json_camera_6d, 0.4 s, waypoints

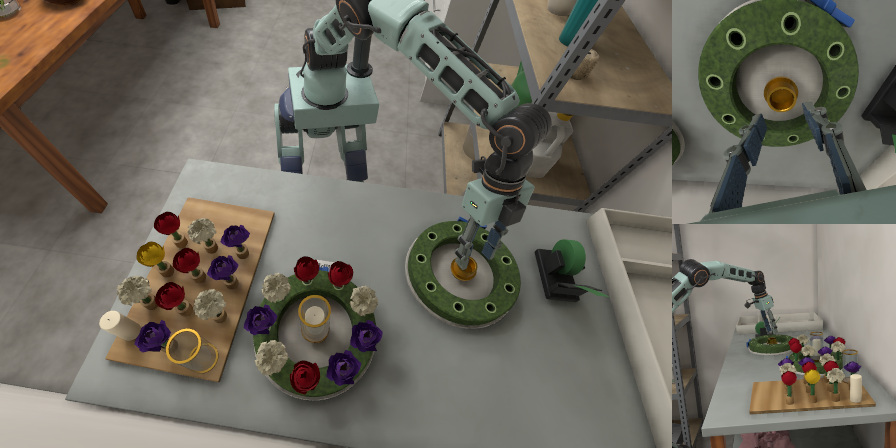R 294 62 692, 6 72 69, 93 -29 23, 55. Base. Camera 716, 4 -53 -85
{"arm": {"position": [0.294, 0.062, 0.692], "rotation": [-0.363, -0.627, 0.689, 0.930, -0.291, 0.225], "gripper": 0.055}, "base": [0.000, 0.000, 0.000]}

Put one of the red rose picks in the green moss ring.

{"arm": {"position": [0.297, 0.024, 0.629], "rotation": [-0.363, -0.627, 0.689, 0.930, -0.291, 0.225], "gripper": 0.055}, "base": [0.000, 0.000, 0.000]}
